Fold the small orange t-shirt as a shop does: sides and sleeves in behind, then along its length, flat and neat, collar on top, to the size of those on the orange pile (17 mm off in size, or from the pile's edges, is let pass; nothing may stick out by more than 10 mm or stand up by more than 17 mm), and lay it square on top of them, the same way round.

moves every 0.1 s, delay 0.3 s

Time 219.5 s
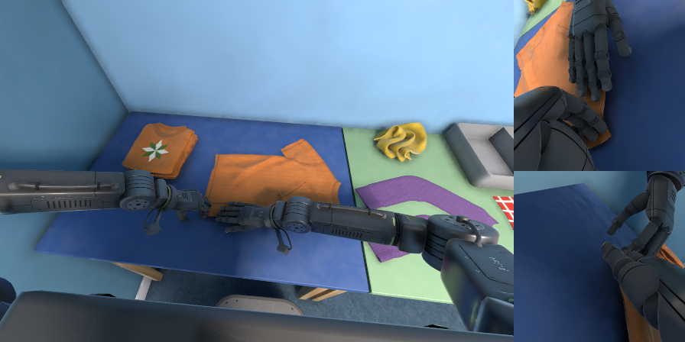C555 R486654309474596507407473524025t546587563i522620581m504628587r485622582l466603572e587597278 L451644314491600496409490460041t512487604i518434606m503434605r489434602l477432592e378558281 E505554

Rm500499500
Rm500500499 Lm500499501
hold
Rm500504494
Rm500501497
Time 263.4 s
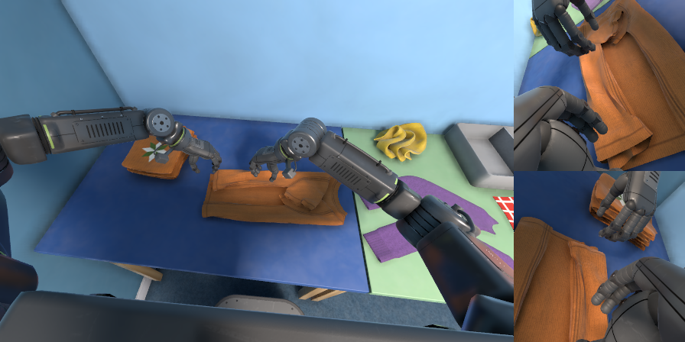C555 R499627340501600493411504545037t513515604i518564605m503563605r489564602l477565591e575594288 L457631347493599493402492483036t513485604i518436605m504436605r489436602l477434592e392556298 E505554

R466512517501492500500e463486519 L498515506501504501500
R470513515501493500500e466486516 L499515503
R475515512501494500500 L500514501
R482515509 L500513500
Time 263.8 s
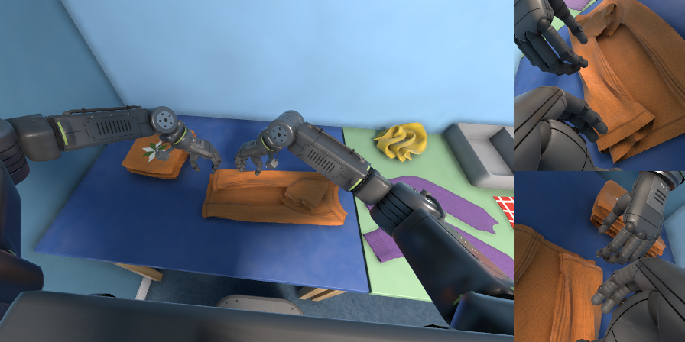C555 R488630346502600492407505535037t513515604i518564605m503563605r489564602l477565591e563591295 L456635351491599493401490489036t513485604i518436605m504436605r489436602l477434592e396558301 E505554

R487516506501497500500 L500513500
R491518503 L501512499
R494520502 L501512499
R497521500 L501511499
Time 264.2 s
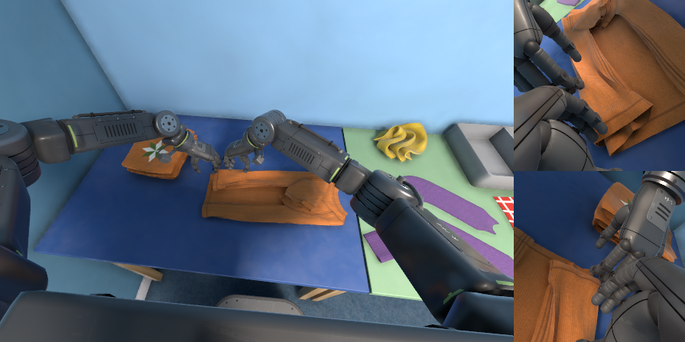C555 R480635350503600492405505530037t513515604i518564605m503563605r489564602l477565591e555589297 L455640351491599493401490490036t513485604i518436605m504436605r489436602l477434592e397561301 E505554

R498520500 L501510499
R499515499 Lm499499500
L501503499500500500500
Rm501502500
